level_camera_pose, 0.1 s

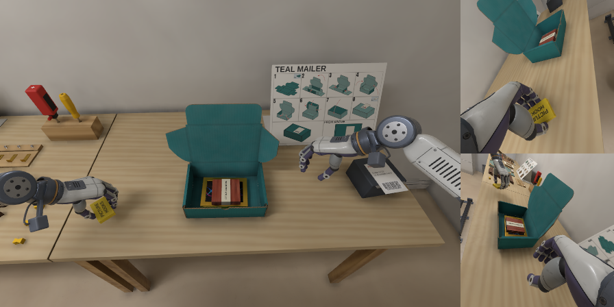R 233 506 386, -17 98 -9, -81 -9 58, 35, tips 15 22 125, 21 72 125, 4 72 126, -13 73 122, -28 75 109. L -365 587 313, 0 100 0, -76 0 -65, 40, tips 15 -18 124, 21 -73 126, 4 -73 125, -12 -72 121, -27 -69 109. Base. Head 0 48. Camera 651, 0 74 67, 100 0 0
R558626347483598491419491558035t500500500i500500500m500500500r500500500l500500500 L409647328500600500424500435040t500500500i500500500m500500500r500500500l500500500 B500500500 E500500

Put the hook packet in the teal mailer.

R558627347483598491419491558035 L418642331500600499432499426025t500485498i500507498m500503499r500502500
